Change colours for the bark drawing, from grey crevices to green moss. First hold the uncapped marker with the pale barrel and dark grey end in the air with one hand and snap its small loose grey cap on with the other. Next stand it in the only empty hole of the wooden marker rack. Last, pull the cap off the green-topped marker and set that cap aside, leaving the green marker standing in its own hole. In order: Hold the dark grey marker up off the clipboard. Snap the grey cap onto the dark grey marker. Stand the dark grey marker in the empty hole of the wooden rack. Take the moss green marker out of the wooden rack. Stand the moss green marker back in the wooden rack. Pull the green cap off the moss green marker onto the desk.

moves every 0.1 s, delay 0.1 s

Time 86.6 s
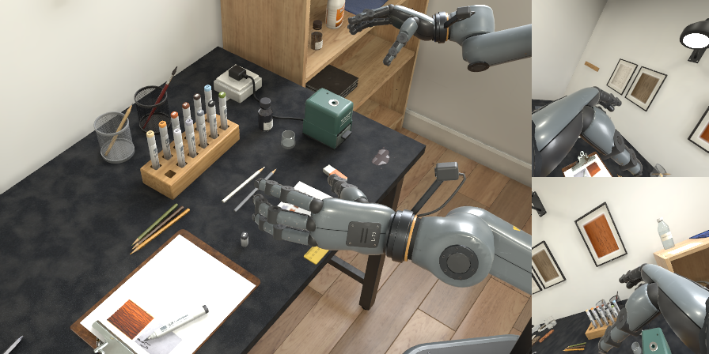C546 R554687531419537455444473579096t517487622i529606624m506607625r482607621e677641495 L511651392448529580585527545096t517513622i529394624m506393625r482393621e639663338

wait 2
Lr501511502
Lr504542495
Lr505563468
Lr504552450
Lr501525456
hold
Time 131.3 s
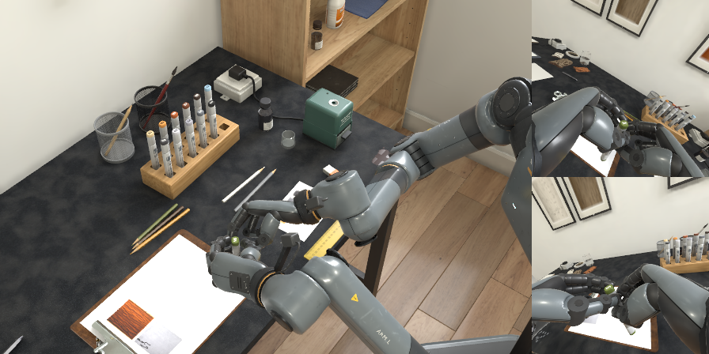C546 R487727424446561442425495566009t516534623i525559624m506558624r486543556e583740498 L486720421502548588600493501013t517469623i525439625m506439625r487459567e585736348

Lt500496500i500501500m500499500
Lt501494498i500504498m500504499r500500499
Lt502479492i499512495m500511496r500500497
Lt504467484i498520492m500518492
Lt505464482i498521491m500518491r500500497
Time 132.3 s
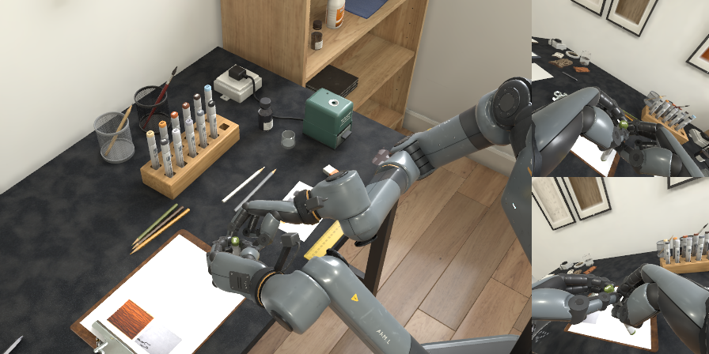C546 R487727424446561442425495566009t516534623i525559624m506558624r486543556e583740498 L486720421502548588600493501008t516465623i525441625m506440624r487459561e585736348

Lr500499497
hold
hold
L500498500i498522490m500519490r500499499
L500496500
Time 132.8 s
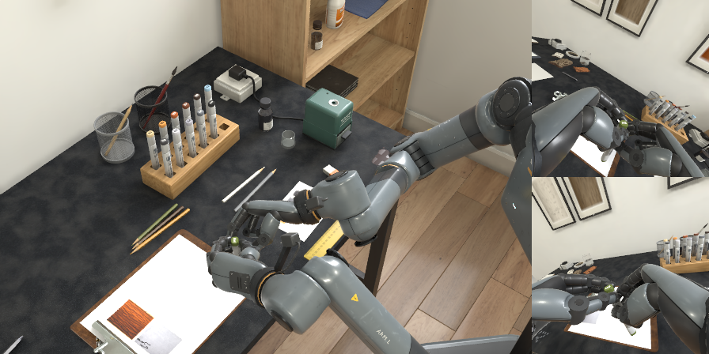C546 R487727424446561442425495566008t516534623i525559624m506558624r486543556e583740498 L486720421502548588600493501007t516464622i525441625m506440624r487458557e585736348

L500494499
L500491499
L500488499
L499485498
L499485498
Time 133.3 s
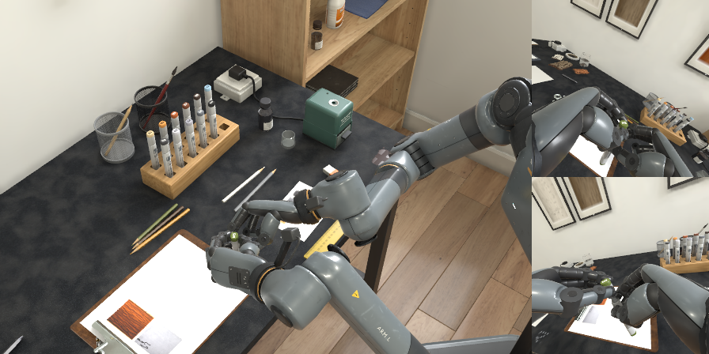C546 R487727424446561442425495566008t517533623i525559624m506558624r486543556e582740498 L486716420502548588600493501007t516464622i525441625m506440624r486458557e584735348

R500500500 L499482498
L499484498
L499489499
L500494499
hold
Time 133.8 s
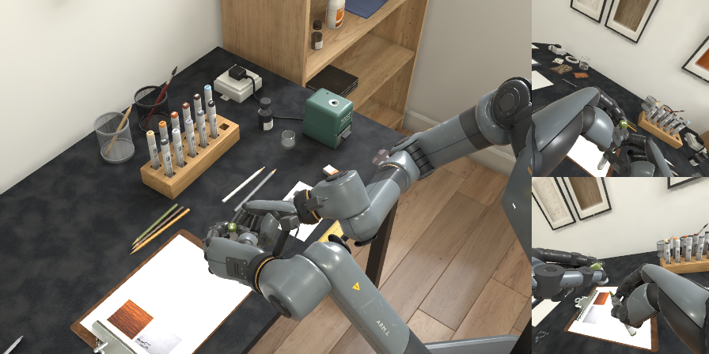C546 R487727424446561442425495566008t517533623i525559624m506558624r486543556e583740498 L485708420502548588600493501007t516464622i525441625m506440624r486458557e580731348

hold
hold
R500499506500501500500
R500499513500503501500 L500501501
R500498525500505501500 L500503505500499500500t507466482
R501497536499507501500e512500515 L501508510499498500500
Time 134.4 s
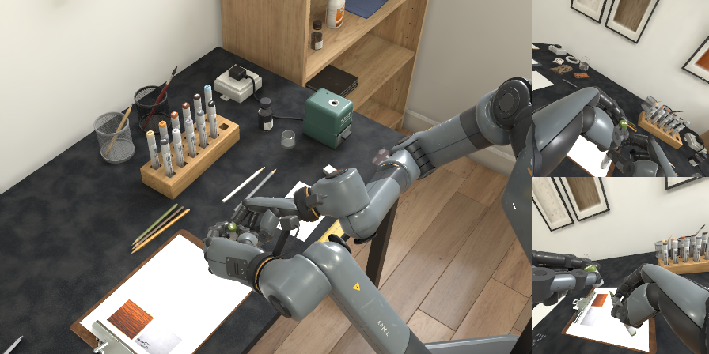C546 R486727428443560444427495568008t517533623i525559624m506558624r486543556e585741501 L485709420502548588600493501007t516464622i525441625m506440624r486458557e580732348

R501496545499509501500e515499519 L502516518498495501500
R500496550499511501500e517498519 L503523526498492501500e508509506
R500495552499511501500t503538481e518498518 L504530532498490501500e508508505
R501495552500511501500e518498517 L504536534497490502500e507507505
R501496552500511501500e518498516 L504539535497490502500e504505505
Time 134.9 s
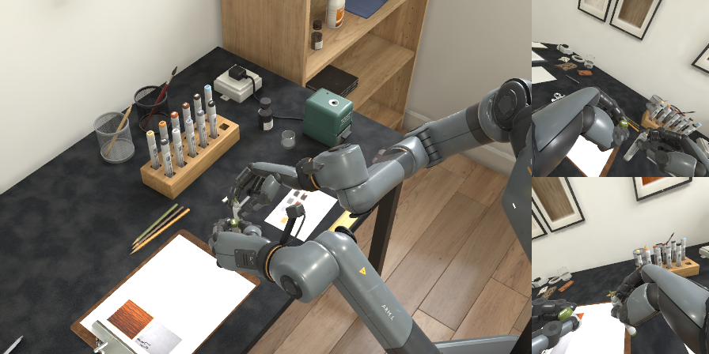C546 R486724454433558454440495580008t516533623i525559624m506558624r486543556e594740511 L486721432490551585599495514007t517465623i525441625m506440624r486458557e584736351

R500496552499511502500e517497515 L504541534497490502500e501503506
R500496552499511501500e516497514 L504541532498490502500e500502509
R500495553500511501500e514497512 L503542531498490501500e498501513
R500495553500511501500e514497510 L503543529498491501500e498500516
R500496552499512501500e512496509 L503542526498493502500e503505523
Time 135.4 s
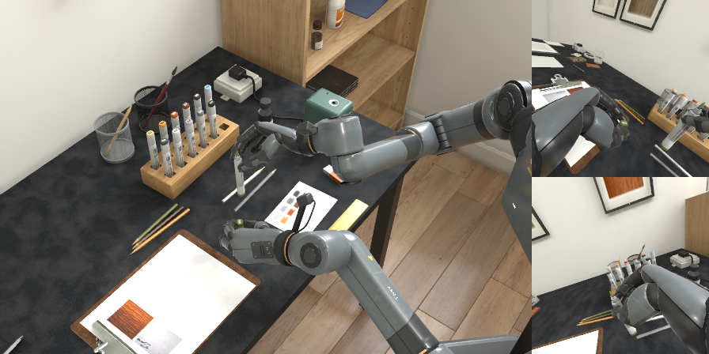C546 R486722483424556468458495591008t516533623i525559624m506558624r486543556e603738518 L487743450474555579595498532007t517465623i525441625m506440624r486458557e583736357

R500496552499512502500e511496509 L502538517499495501500e508508521
R500496552500511502500e509496508 L501533508499497500500
R500495552500511501500e507496507 L500523501
R500495551499511501500e505496505 L500515499
R499496550499511501500e503496505 L500509499
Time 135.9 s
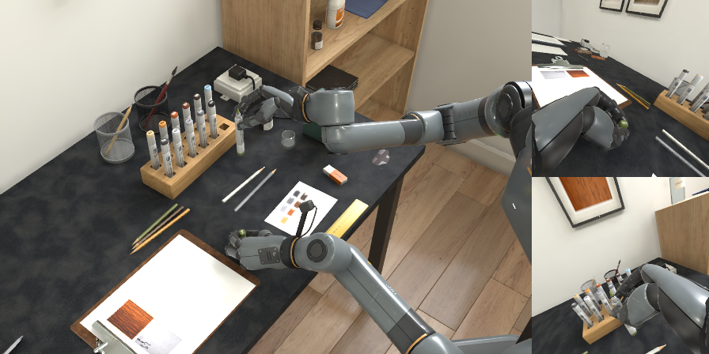C546 R485719513417554483478496597008t516533623i525559624m506558624r486543556e608736522 L487761456468557576592500538007t517465623i525441625m506440624r486458557e587740364

R497497548500510501500e500496504 L500506500
R490501540500507501500e495496503
R483505530500504501500e490496501
R478508523e486496500
R477510519e485496499
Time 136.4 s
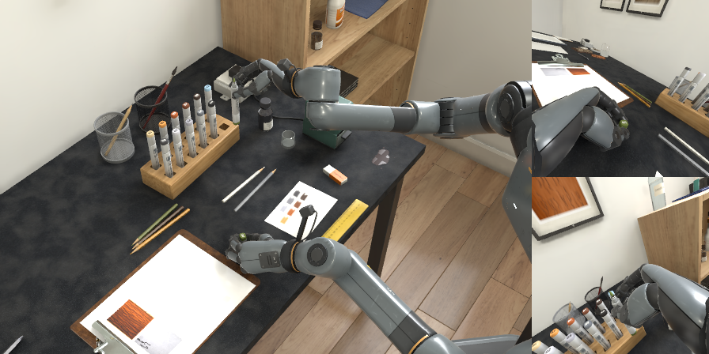C546 R480720535415552493490497599008t516533623i525559624m506558624r486543556e604733524 L488762456468556576592501538007t518465623i525441625m506440624r486458557e587740365

R483511512e490498498
R491510505e496500498
R497507501
hold
hold
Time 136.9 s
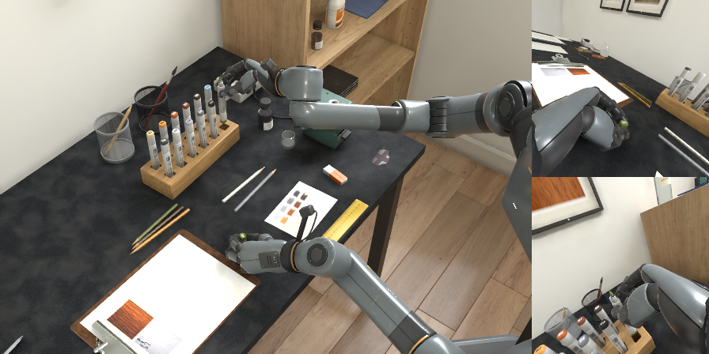C546 R474724539415552493490497599008t516533623i525559624m506558624r486543556e602733523 L488762456468556576592501538007t518465623i525441625m506440624r486458557e587740365

hold
hold
Lt504466483i498523490
hold
R498501500
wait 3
R500505501
